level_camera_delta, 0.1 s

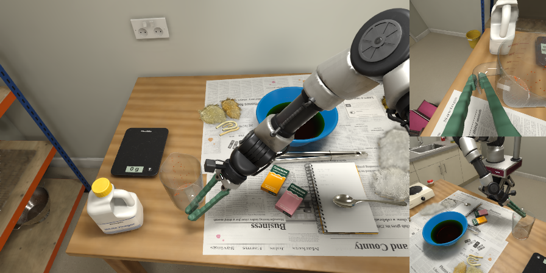R -114 726 381, -70 66 -27, -41 -6 91, 3. Camera 807, -8 74 67, 99 11 0

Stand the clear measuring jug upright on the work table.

R500504500501500500497
